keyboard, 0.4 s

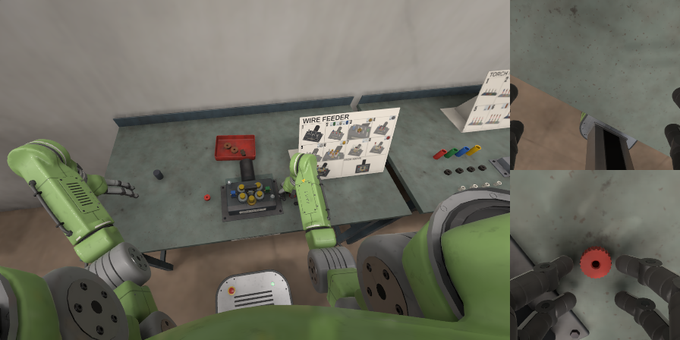R 158 802 361, 0 100 0, 93 0 -38, 35, tips 19 -26 147, 18 25 146, -18 26 147, -18 -26 147. L -472 617 254, 0 100 0, 80 0 61, 126, tips 18 74 147, 18 -74 147, -18 -74 147, -18 74 147. Base. Head -8 58. Camera 826, 0 85 53, 100 0 0

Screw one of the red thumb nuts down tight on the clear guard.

R> d1 f6
